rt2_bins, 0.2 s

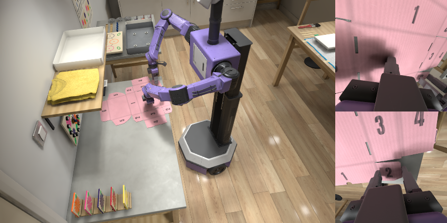R 361 -279 30, 0 7 -100, 1 -100 -7, 53. L 464 -85 16, 1 -44 -90, 1 -90 44, 0. Base. Camera 616 1045 1150, -16 -65 -74, -95 30 -6

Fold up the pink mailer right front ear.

0 128 136 141 128 128 128 114 128 128 128 128 128 128 255 128 128 128
